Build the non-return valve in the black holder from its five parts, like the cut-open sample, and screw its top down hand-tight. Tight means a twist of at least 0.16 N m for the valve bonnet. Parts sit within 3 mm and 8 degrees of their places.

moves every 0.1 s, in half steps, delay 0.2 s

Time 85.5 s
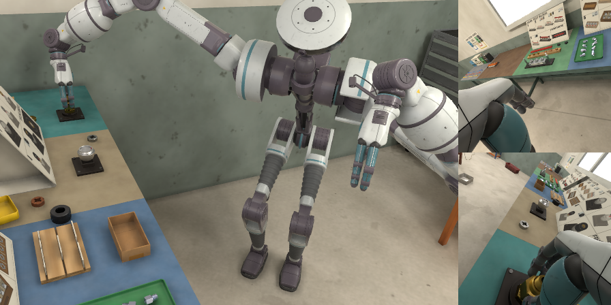C531 R348703662501600500518500402032t522531653i533584655m509584655e432591679 L599650488500600500534500594119t521514652i530370654m506370654e695670513

R498500501500602503500
R498500501501602502500
R498500501501600502500
R498500501501600502500
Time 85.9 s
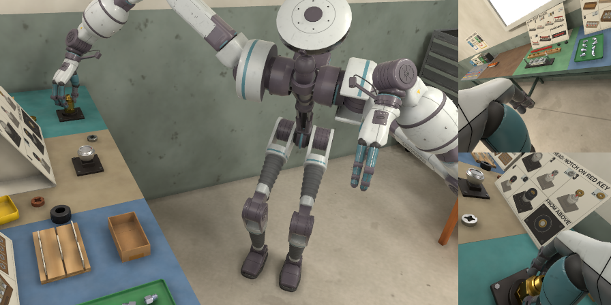C531 R348703662501600499446500416032t523531653i533584655m509583655e442575678 L599650488500600500534500594119t521514652i530370654m506370654e695670513

R498500501501600502500t499515496
R500500503502602503500
R500500503504602502500e509486480
R500498503503600500500
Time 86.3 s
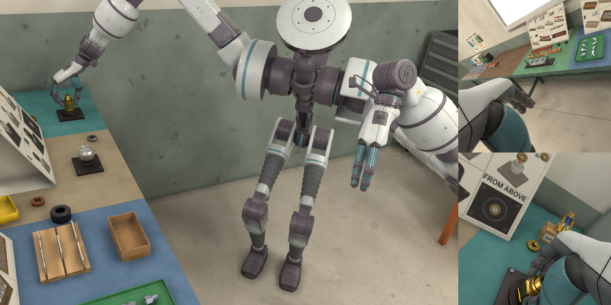C531 R348703662501600498403500476032t522531653i533584655m509583655e448565671 L599650488500600500534500594119t521514652i530370654m506370654e694670513

R497500500503600500500
R499500498503600500500
R500500500503600500500
R498500501502600499500e461536447
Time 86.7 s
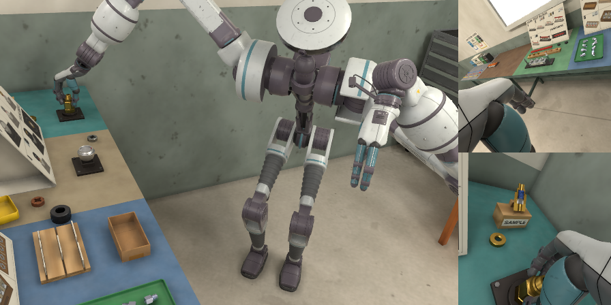C531 R348702663499600498413500549032t522531653i533584655m509584655e448564664 L598650488500600500534500594119t521514652i530370654m506370654e694670513

R498500501502602499500
R500500500503602498500
R499500498503594498500
R497500500502558499500
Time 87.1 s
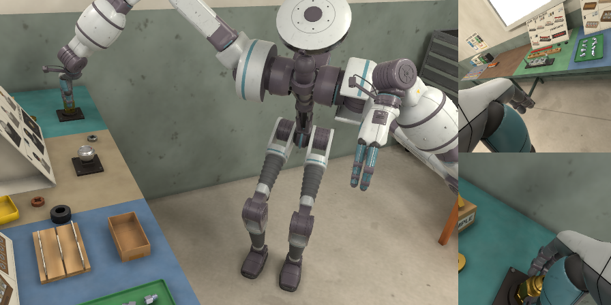C531 R348702663498600499470501595032t521531653i533584655m509584655e441570653 L598650488500600500534500594119t521514652i530370654m506370654e695670513

hold
R501498502499502498500
hold
R498500501500500500500
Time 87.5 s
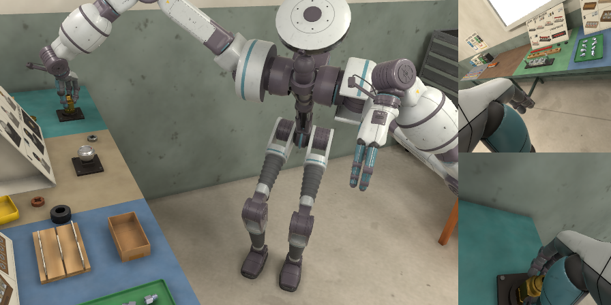C531 R348703662499600500514500599032t521531653i533584655m509584655e435578650 L598650488500600500534500594119t521514652i530370654m506370654e695670513

Rt500511498i500495499m500494498
Rt500504499i500498499m500498499
R500498500500498500500t500499500i500501500m500501500
R500498500500494500500
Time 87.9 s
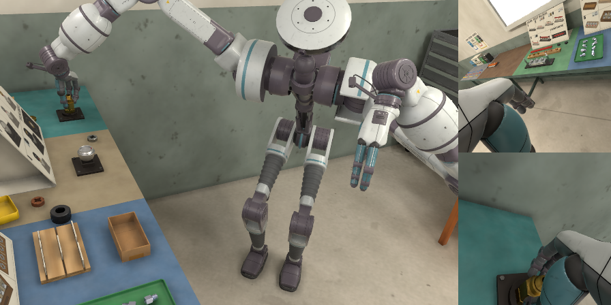C531 R348703662499600500515500599032t521531653i534584655m509584655e435578650 L598650488500600500534500594119t521514652i530370654m506370654e695670513

R500498500500490500500i500501500m500501500
R501498502500478500500t500499500i500501500m500501500
R501500502500460500500t500497500i500503500m500503500e520474502
R501500502500432500500t499493500i500507500m500508500
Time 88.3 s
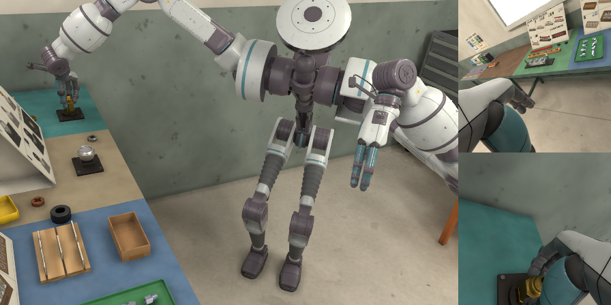C531 R348702662499600500511500599036t522529653i534585655m509585655e435578651 L598650488500600500534500594119t521514652i530370654m506370654e695670513

R500498500500406500500t499492500i500507500m500508500
R500498500500394500500t500495500
R500498500498390501500t500499500e543456538
R500500500498390501500t500502500
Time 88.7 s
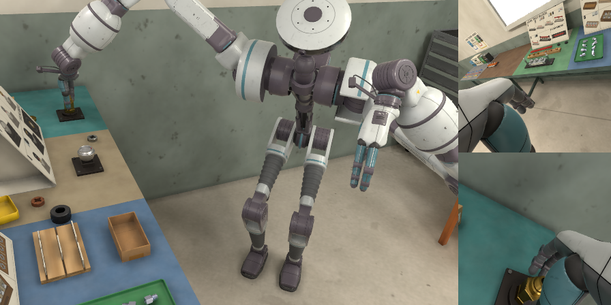C531 R348703663500600500465500594049t521522653i534592655m509592655e441571654 L598650488500600500534500594119t521514652i530370654m506370654e694670513

R502500499498390501500
R502502499497390500500
R502500499497392500500
R500498500497392500500
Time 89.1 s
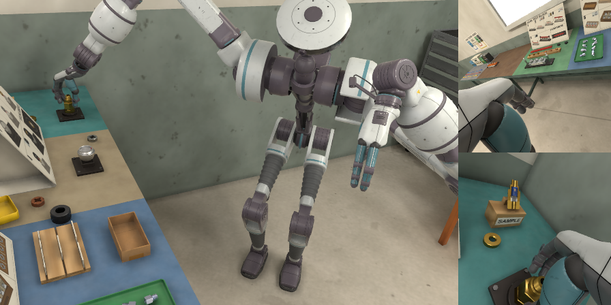C531 R348702663500600501408500540051t521522653i534593655m509594655e448564664 L598650488500600500534500594119t521514652i530370654m506370654e695670513

R500500500497390500500e485528542
R500502500497390500500
R501502502497392500500
R501502502498392497500
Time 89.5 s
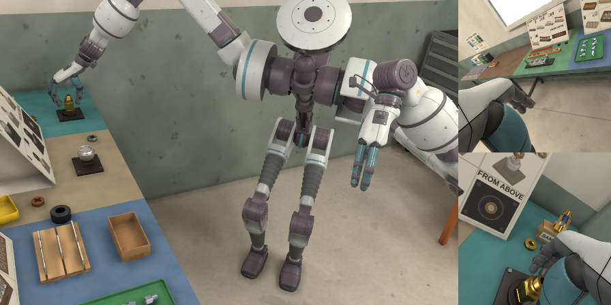C531 R348702662500600501407500462051t521522653i534593655m509594655e448566672 L599650488500600500534500594119t521514652i530370654m506370654e695670513

R501502502499390496500
R500502500499390496500
R500502500498392497500
R501502502500392497500e445586495
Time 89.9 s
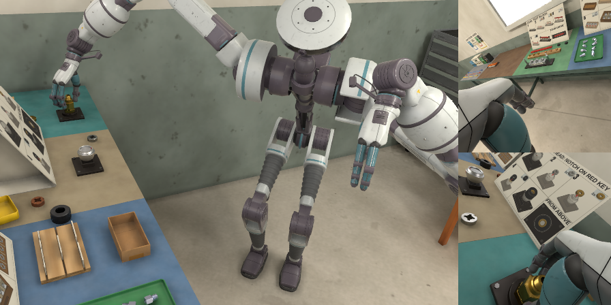C531 R348702662500600501463500407051t521522653i534594655m509594655e440578679 L599650488500600500534500594119t521514652i530370654m506370654e695670513

R501502502500392497500
R500502500500390497500
R500502500502398496500
R498500501502436496500
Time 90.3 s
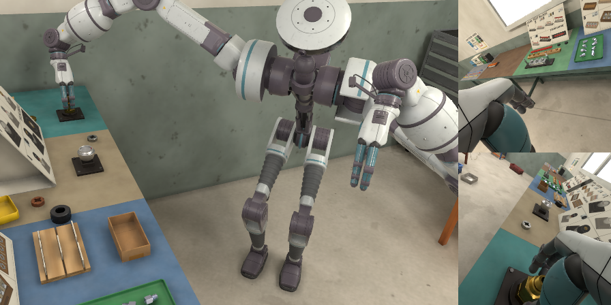C531 R348703662499600500540500408051t521522653i534594655m509594655e430595679 L598650488500600500534500594119t521514652i530370654m506370654e695670513

hold
hold
R501500502500500500500
hold
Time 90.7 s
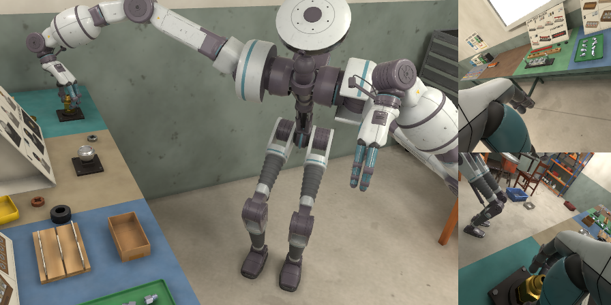C531 R348703662500600500578500438051t521522653i534593655m509594655e424605676 L598650488500600500534500594119t521514652i530370654m506370654e694670513

hold
hold
hold
Rt500503500i500496500m500496500
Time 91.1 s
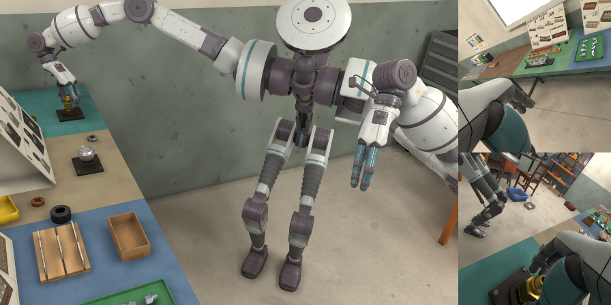C531 R348703662500600500578500438051t521522653i534593655m509594655e424605676 L598650488500600500534500594119t521514652i530370654m506370654e694670513

Rt500507500i500492500m500492500
R500500500500502500500t500510500i500490500m500490500
R500500500500504500500t500511500i500494500
R500500500500506500500t500503500m500494500
R500500500500508500500i499497499m500498499
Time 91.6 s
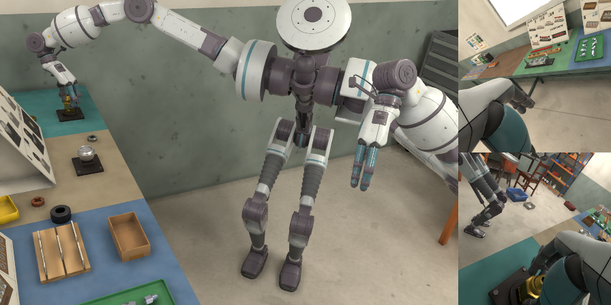C531 R348703662500600500578500437037t521529653i534586655m509587655e424605676 L598650488500600500534500594119t521514652i530370654m506370654e694670513

R500500500500520500500t501507498i499494499m500495498
R497500500500534500500t502514497i499492498m500493497
R498500501500554500500t502515496
R500500500501574502500t501516496i499490498m499491497e527446512
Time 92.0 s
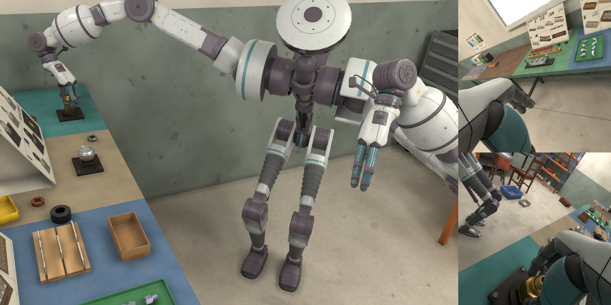C531 R348703662501600500572500431034t521530653i534584655m509585655e425603677 L598650488500600500534500594119t521514652i530370654m506370654e694670513

R500500500500588503500t501515497
R498500501500596503500
R498500501498600501500i499491498
R498500501500602503500
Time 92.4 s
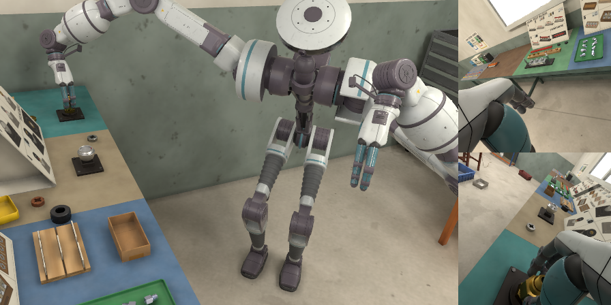C531 R348703662501600501531500405032t522531653i534583655m509584655e430594679 L598650488500600500534500594119t521514652i530370654m506370654e694670513

R498500501500602503500
R498498501501600502500
R497500502501600502500
R500500503501600502500
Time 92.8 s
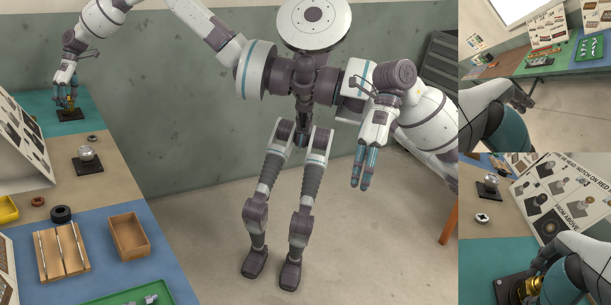C531 R348703662501600500458500409032t522530653i534583655m509583654e440578679 L599650488500600500534500594119t521514652i530370654m506370654e694670513

R500500503502600503500
R500500503502600503500
R501500502501600502500
R501500502501600502500e506486469
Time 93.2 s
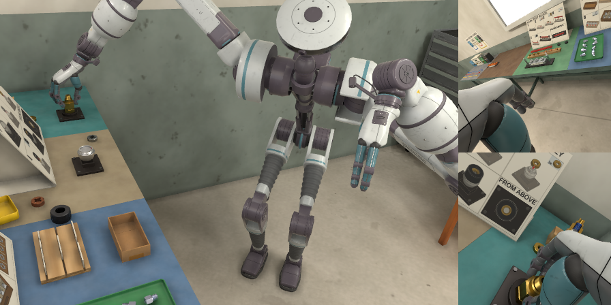C531 R348703662501600499408501461032t522530653i534583655m509583654e448567673 L599650488500600500534500594119t521514652i530370654m506370654e694670513

R500500500503598500500
R500498500503598500500
R500500500503600500500
R500500500503600500500
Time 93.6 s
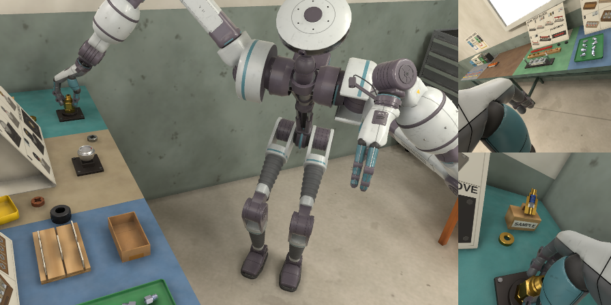C531 R348703662500600498406501534032t522530653i534583655m509583654e449564665 L598650488500600500534500594119t521514652i530370654m506370654e694670513

R500500500503598498500
R500500500502598499500
R500500500502600499500
R500500500502592499500
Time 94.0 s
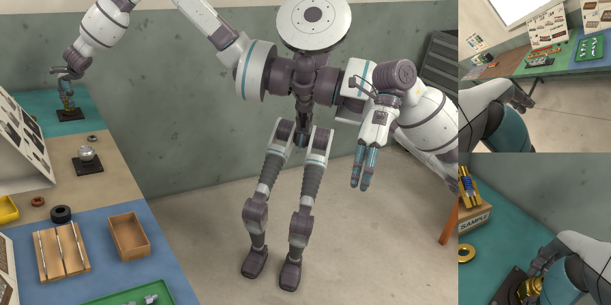C531 R348703663499600499453501588032t522530653i534583655m509583654e443568655 L598650488500600500534500594119t521514652i530370654m506370654e694670513

R499500498502558499500
hold
R501498502500502497500
hold
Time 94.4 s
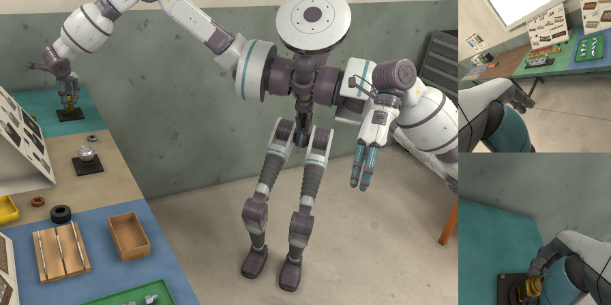C531 R348703662499600500513500599032t522530653i535583655m509583654e435578651 L598650488500600500534500594119t521514652i530370654m506370654e694670513

hold
R498500501t500512497i499494498m500495498
Rt500504499i499498499m500498499
R500498500500496500500t500499500i500501500m500501500e502496493
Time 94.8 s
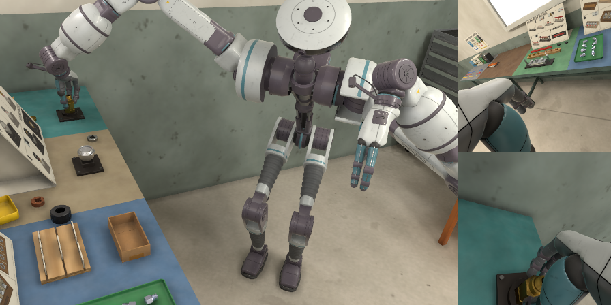C531 R349703662500600500514500599032t522530653i535583655m509583654e435579651 L598650488500600500534500594119t521514652i530370654m506370654e694670513

R500498500500490500500
R500498500501476502500i500501500m500501500
R498498501500460500500t500499500m500501500
R500500500500432500500t500497500i500503500m500503500
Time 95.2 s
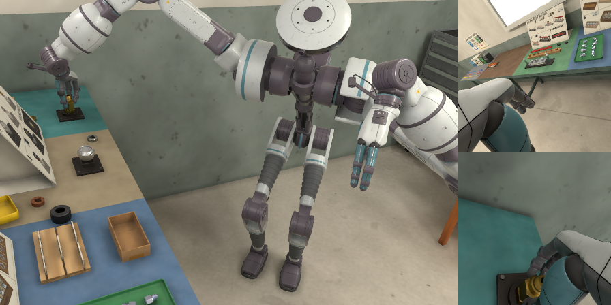C531 R348703662500600500511500599036t522528653i535585655m509584655e435578650 L598650488500600500534500594119t521514652i530370654m506370654e694670513

R498500501500406500500t499494500i500507500m500507500e543448525
R501498502498392501500t499492500i500508500m500508500
R501496502498390501500t499493499i499506500
R502500499498390501500t499498500e538466544
